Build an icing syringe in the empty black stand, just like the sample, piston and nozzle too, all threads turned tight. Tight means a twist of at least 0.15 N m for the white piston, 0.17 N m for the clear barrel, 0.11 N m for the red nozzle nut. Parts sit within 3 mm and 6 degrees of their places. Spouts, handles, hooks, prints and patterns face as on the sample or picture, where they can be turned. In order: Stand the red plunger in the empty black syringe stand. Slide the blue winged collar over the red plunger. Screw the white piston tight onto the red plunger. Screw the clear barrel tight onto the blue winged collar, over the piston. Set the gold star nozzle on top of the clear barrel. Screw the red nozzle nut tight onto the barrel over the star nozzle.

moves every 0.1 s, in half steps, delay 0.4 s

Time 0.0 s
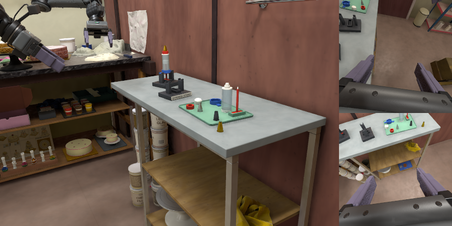C519 R421534461569568524535498406094e408441401 L420531581520564426406491467094e335477651

hold
B500498499
B502493498
B503486496
B505478494
B506471492
B507465490
B508459488
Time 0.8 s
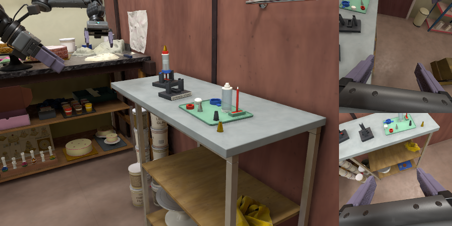C519 R422534459569568524534498406094e409441398 L422531578519564426406491468094e338477649

B510453486
B511448484
B511444483
B512440482
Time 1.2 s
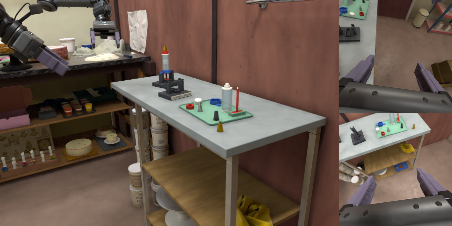C519 R430534444570568522531498405094e415441384 L434531564517564425405491471094e352477637

B512437481
B513435481
B513433480
B512431480
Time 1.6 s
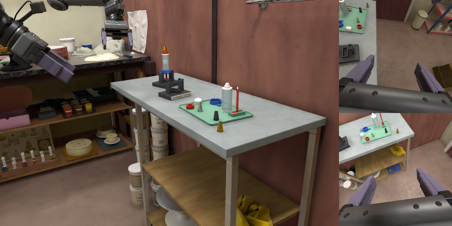C519 R442534420571568518526498404094e424441361 L452531539513564425403491476094e374477616

B510430480
B510431480
B511432480
B512434480
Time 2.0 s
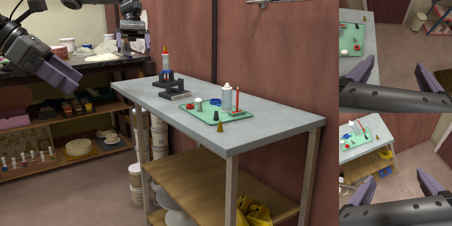C519 R455534390572568514520498402094e432441332 L472531508508564424402491482094e399477590

B512437481
B512441482
B511445484
B510449485
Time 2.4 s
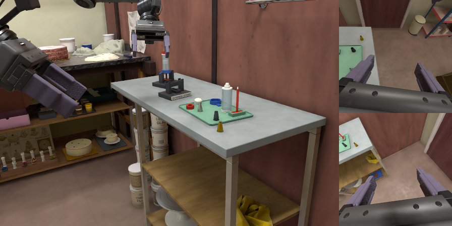C519 R465534358573568509514498401094e439441302 L489531475504564424401491488094e421477562

B510454486
B509459488
B507466490
B505472492
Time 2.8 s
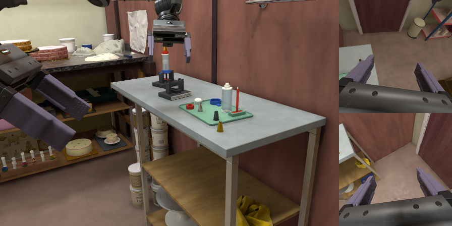C519 R472534332573568506509498400094e444441277 L503531448500564423401491493094e439477538

B504479494
B503486496
B502493498
hold
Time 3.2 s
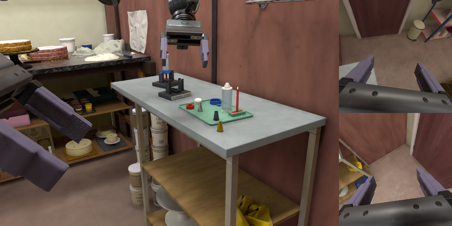C519 R476534315573568503506498400094e446441261 L510531430497564423400491496094e450477522

hold
hold
hold
L503500503500498500500
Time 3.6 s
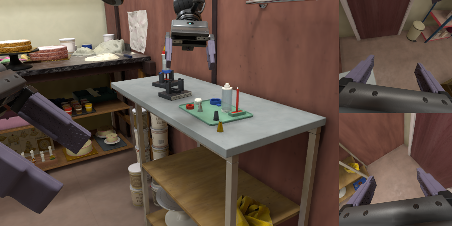C519 R477534311573568503505498400094e447441257 L512531426497564424400491497094e453477518

L515498518504484499500
L528498539510468499500
L546498567515454499500
L563498590516444499500
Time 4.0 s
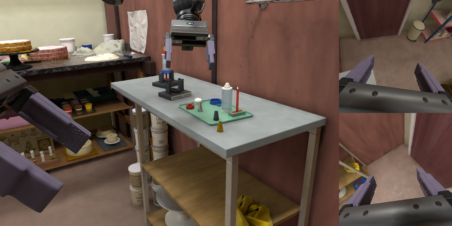C519 R477534312573568503505498400094e447441258 L513531426497564424400491496094e452477518

L573500608517438500500
L575508614518436502500
L571518609516436505500
L562526599515440507500
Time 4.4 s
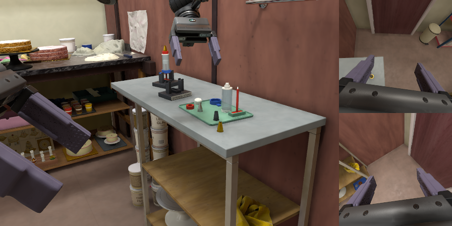C519 R477534312573568503505498400094e447441257 L523530440521571433407494463094e445476524

L544532574513450508500
L528532543510462505500
L511520519505478502500
L502508506
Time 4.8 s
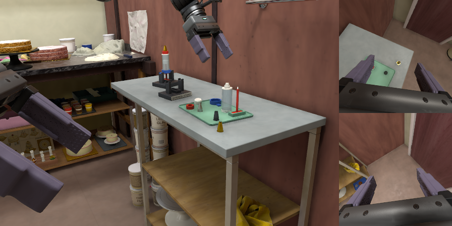C519 R477534312573568503505498400094e447441257 L536533461543579456431497428094e441474527

hold
hold
L515514501503500501460
L534530505503500501460
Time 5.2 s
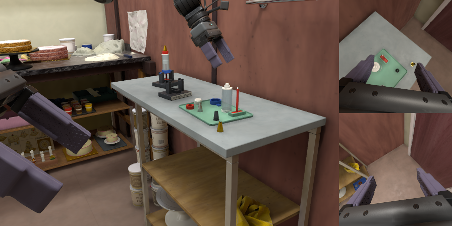C519 R477534311573568503505498400094e447441257 L541538470549582471450499413094e442475526

L553548507500500500460
L563560510499500498460
L551556508500500500460
L534542505500500500462
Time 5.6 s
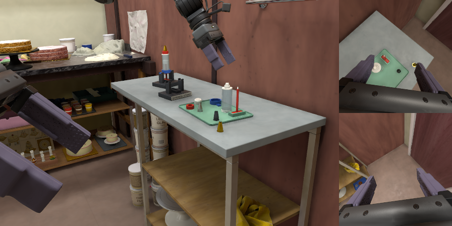C519 R477534312573568503505498400094e447441257 L545542470548583472450500413089e445476524

L518522504
L504508501
hold
hold
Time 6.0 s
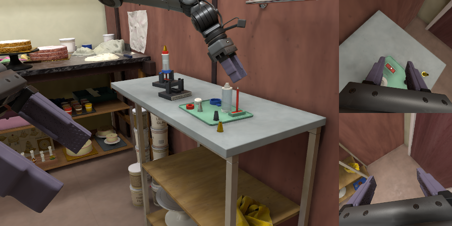C519 R477534311573568503505498400094e447441257 L556553472548583472450500414034e453479516

hold
hold
L500516500
L500532500500498500500
L498546501
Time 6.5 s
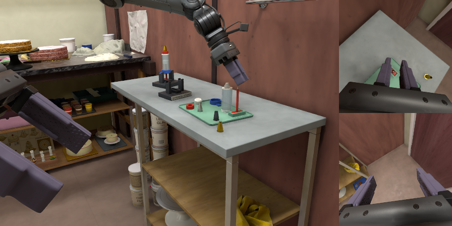C519 R477534312573568503505498400094e447441257 L557554472548583472450500414023e454480515

L500548500
L500540500
L500528500
L500514500
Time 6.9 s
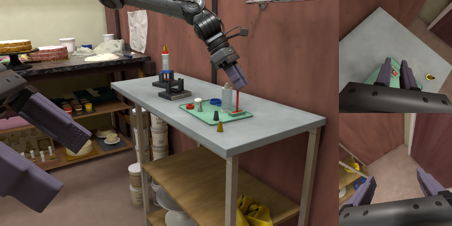C519 R477534312573568503505498400094e447441257 L557559472549583472451500413023e454481514

hold
hold
L500500500500500500483
hold
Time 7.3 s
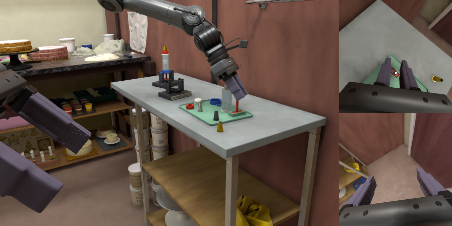C519 R477534312573568503505498400094e447441257 L557567472549583472451500413023e455483511

L500500500
hold
hold
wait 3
L500480500500500500497
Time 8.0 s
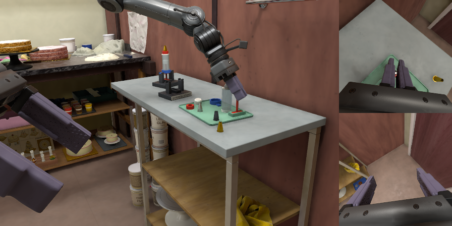C519 R477534312573568503505498400094e447441257 L557567472549583472451500413006e455483511

L500458500500498500500
L501432504500486500500
L500410506497474499500e477490527
L493400515495464498500
L481406532493456498500
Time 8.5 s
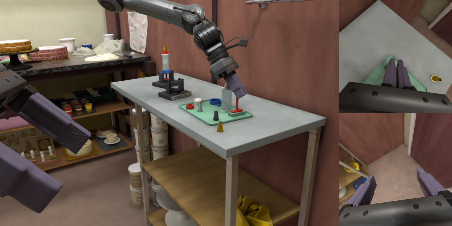C519 R477534311573568503505498400094e447441257 L556564472549583472451500413006e454483511

L462430555493448498504
L444460576495444498500
L430488592494440496500
L424506600494436496500
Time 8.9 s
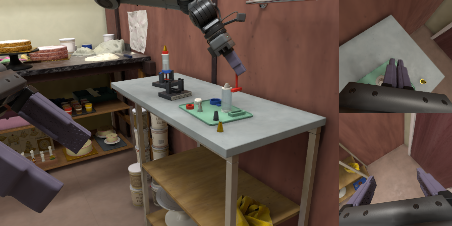C519 R477534312573568503505498400094e446441257 L555542476556581484476497403006e447479520

L423518603494436494500
L423524603496436493500
L421530601497434492500
L422532599499436492500
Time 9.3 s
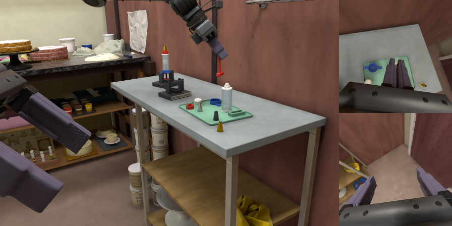C519 R477534312573568503505498400094e447441258 L540537496560580507521493403006e430477529

L421536597500440494500
L421540597500444494500
L426542591500448494500
L432542580500454494500
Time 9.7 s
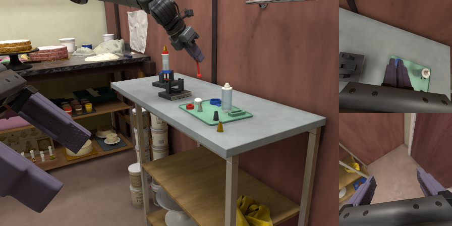C519 R477534312573568503505498400094e447441257 L523543518555577534564488424006e416473534

L449536560502460495500
L465528540501470497500
L483516519500484500500
L496504506500494500500
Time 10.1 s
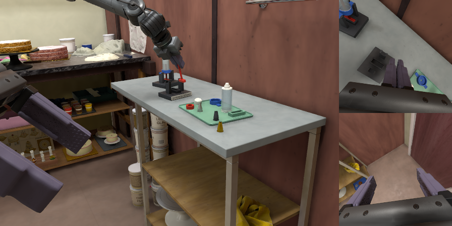C519 R477534312573568503505498400094e446441257 L506552538541574553588483456006e408471536

L500500500
hold
L499502498
L502512499
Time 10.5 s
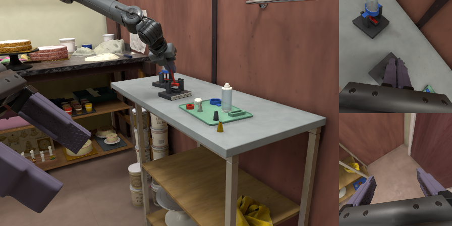C519 R477534312573568503505498400094e446441257 L501556544533574559593482469006e407473534

L503520501
L503518501
L500510500
L496504501
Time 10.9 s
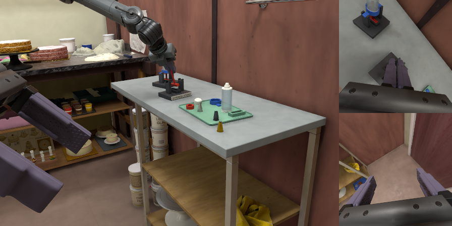C519 R477534312573568503505498400094e446441257 L501557543533574559593482469006e407474534

L492502503
L494502502498502507500
L501502504495502516500
L510506505492500526500
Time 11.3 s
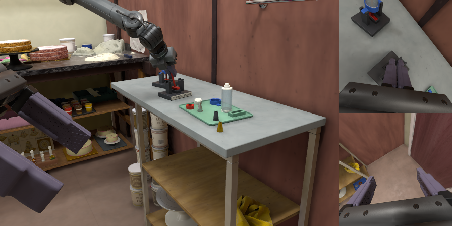C519 R477534312573568503505498400094e446441257 L501560544533574559593482469006e408474534

L512510504491498529500
L510514503495500521500
L508516499497500510500
L506510498
